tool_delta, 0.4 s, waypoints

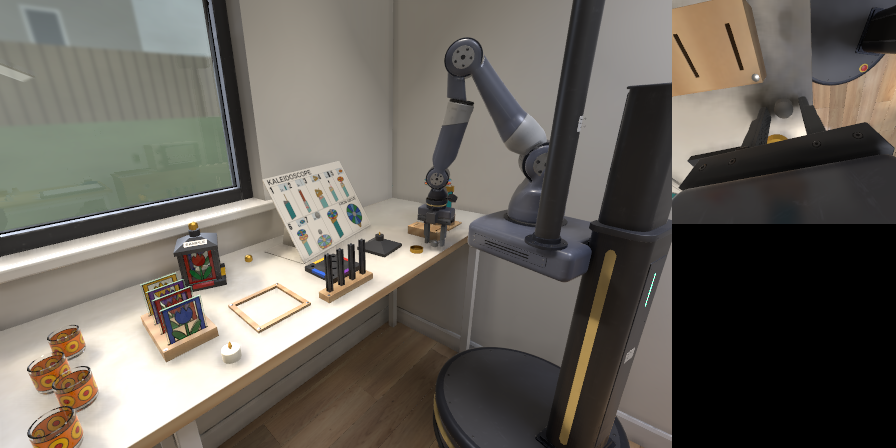R 319 430 1007, 0 100 0, 78 0 -62, 43. Base. Camera 451, -2 33 94, 100 5 0

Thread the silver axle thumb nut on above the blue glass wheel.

R500499505500500500500 B500500500
